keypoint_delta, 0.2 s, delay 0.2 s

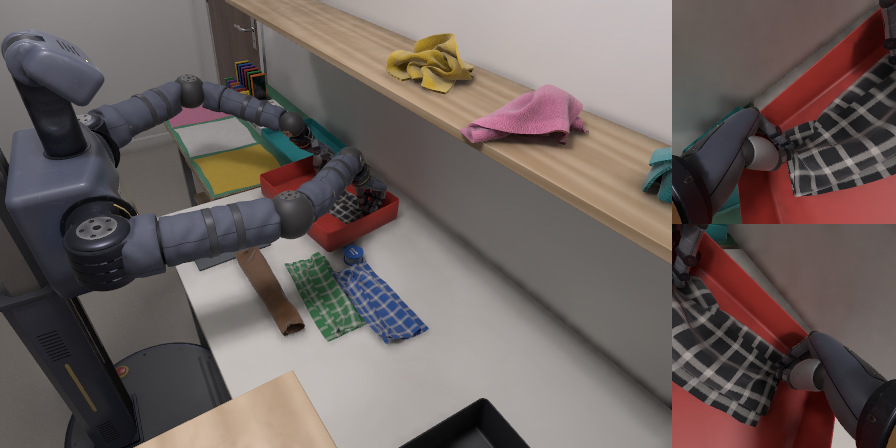R 94 761 1045, -5 100 -3, 68 5 73, 0, tips 16 47 124, 23 56 127, 6 45 124, -12 47 122, -28 49 109. L -33 759 1211, -4 100 -3, -82 -5 -57, 0, tips 15 -39 125, 22 -50 126, 8 -50 127, -12 -47 121, -27 -49 109. Base. Camera 1588, 1 62 78, 100 -1 0

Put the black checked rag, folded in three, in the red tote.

R503501502499501498505500504t503533482i496476489m499493496r500500500l500500500 L502502501499500501506500506t505462480i496522490m497513493l500500500
